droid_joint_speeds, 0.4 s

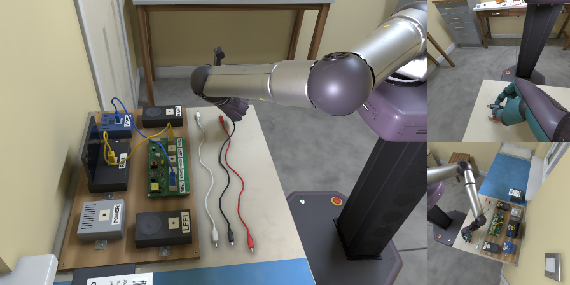R joints -44 88 -66 93 -134 -69 -12, 446 -128 50, 16 -61 -78, -97 4 -23, 0, tips 14 36 124, 16 58 125, 6 44 66, -9 40 58, -21 40 53. Torso joints 711. Base. Camera 545 690 656, -5 -74 -68, -100 4 3

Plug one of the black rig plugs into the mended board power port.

[0.12, -0.84, 0.19, 0.66, 0.96, 0.43, -0.54, 1.00, 0.003, 0.021, -0.010, 0.004, -0.020, -0.009, 0.000, 0.003, -0.004, -0.002, 0.003, -0.003, -0.001, 0.002, -0.002, 0.000, 0.000, 0.000, 0.000]
